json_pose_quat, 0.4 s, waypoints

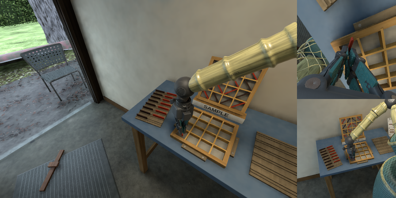R 597 -129 70, -12 -4 -99, 35 -94 0, 5. Base. Camera 172 -46 608, 76 13 -64, 14 -99 -4
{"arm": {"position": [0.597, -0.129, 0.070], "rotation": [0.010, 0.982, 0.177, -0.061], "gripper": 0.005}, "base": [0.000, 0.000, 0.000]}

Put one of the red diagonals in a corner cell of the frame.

{"arm": {"position": [0.589, -0.143, 0.067], "rotation": [0.005, 0.990, 0.131, -0.060], "gripper": 0.000}}
